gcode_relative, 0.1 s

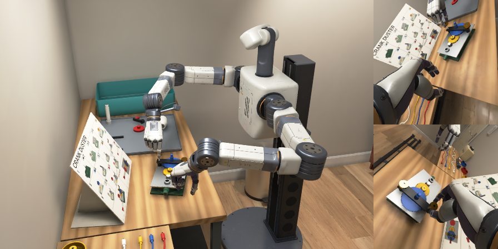R 549 105 107, 0 -1 -100, 14 99 -1, 11, tips 15 28 124, 15 63 125, 7 45 62, -10 43 56, -22 42 51. L 489 411 132, 0 0 -100, -64 77 0, 40, tips 15 -20 124, 23 -75 125, 6 -75 125, -10 -41 65, -22 -39 59. Base. Camera 677 1453 926, -16 -88 -45, -98 20 -2

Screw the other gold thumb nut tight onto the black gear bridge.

T1 G91 G1 X-0.1 Y-0.4 Z-0.2 A0.0 B0.0 C0.0 S0.0
T2 G91 G1 X0.0 Y0.0 Z0.0 A0.0 B0.0 C0.0 S40.2
